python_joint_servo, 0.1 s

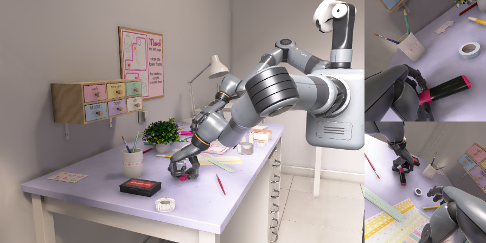R joints 115 57 -111 124 79 -27 42, 505 38 112, 0 0 -100, 55 83 0, 96, tips 17 -28 114, 31 120 115, 6 121 116, -19 120 112. L joints 40 97 -70 138 31 -62 100, 484 309 1, 0 -1 -100, -91 -41 0, 11, tips 17 -25 108, 25 -63 109, 6 -43 75, -13 -40 67. Torso joints 493. Base. Camera -32 1160 376, 51 -84 -17, -86 -52 -2
right.servo_j([2.001, 0.995, -1.941, 2.156, 1.384, -0.463, 0.736])
right.gripper.move(0.096)
right.move_thumb(0.017, -0.028, 0.114)
right.move_index(0.031, 0.120, 0.115)
right.move_middle(0.006, 0.121, 0.116)
right.move_ring(-0.019, 0.120, 0.112)
left.servo_j([0.703, 1.695, -1.215, 2.402, 0.536, -1.081, 1.749])
left.gripper.move(0.011)
left.move_thumb(0.017, -0.025, 0.108)
left.move_index(0.025, -0.063, 0.109)
left.move_middle(0.006, -0.043, 0.075)
left.move_ring(-0.013, -0.040, 0.067)
torso.move(0.493)
base.move(0.000, 0.000, 0.000)

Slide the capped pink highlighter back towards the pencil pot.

right.move_thumb(0.017, -0.028, 0.115)
right.move_ring(-0.020, 0.120, 0.112)
left.gripper.move(0.000)
left.move_thumb(0.018, -0.031, 0.105)
left.move_index(0.024, -0.057, 0.105)
left.move_middle(0.006, -0.043, 0.072)
left.move_ring(-0.013, -0.040, 0.064)
